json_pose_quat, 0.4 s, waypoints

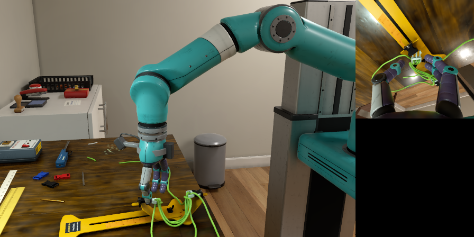R 39 -514 816, 0 0 -100, -87 49 0, 37, tips 0 -26 122, 10 25 123, -10 26 123. Camera 659 -571 1149, -95 17 -26, 17 99 0
{"arm": {"position": [0.039, -0.514, 0.816], "rotation": [0.002, 0.505, -0.863, 0.001], "gripper": 0.037, "thumb": [0.000, -0.026, 0.122], "index": [0.010, 0.025, 0.123], "middle": [-0.010, 0.026, 0.123]}}

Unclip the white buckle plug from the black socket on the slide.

{"arm": {"position": [0.037, -0.511, 0.804], "rotation": [0.002, 0.498, -0.867, 0.001], "gripper": 0.027, "thumb": [0.000, -0.021, 0.122], "index": [0.010, 0.019, 0.123], "middle": [-0.010, 0.019, 0.123]}}
